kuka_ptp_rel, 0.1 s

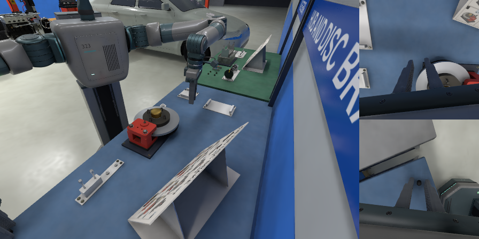R joints 83 71 -100 99 -95 74 125, 540 -510 15, 0 0 -100, -99 12 0, 28. L joints 104 55 -100 123 -83 87 -78, 500 271 179, 0 0 -100, 56 -83 0, 29. Torso joints 678. Base. Camera 1006 -225 607, -60 50 -62, 62 78 2

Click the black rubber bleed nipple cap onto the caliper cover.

R: PTP_REL {A1 0.01, A2 -0.06, A3 0.01, A4 -0.07, A5 0.06, A6 0.06, A7 -0.04}
R: GRIP(0.0)
L: GRIP(28.0)
